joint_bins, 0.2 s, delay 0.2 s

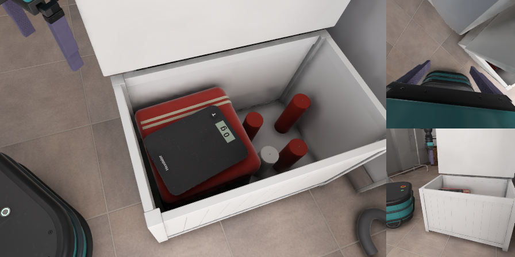R joints -2 60 4 0 -60 3, 500 19 491, 0 0 -100, 0 -100 0, 128. Torso joints 505. Camera 342 -410 897, 40 22 -89, 59 -81 6

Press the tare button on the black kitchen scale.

147 121 133 129 135 117 99 128
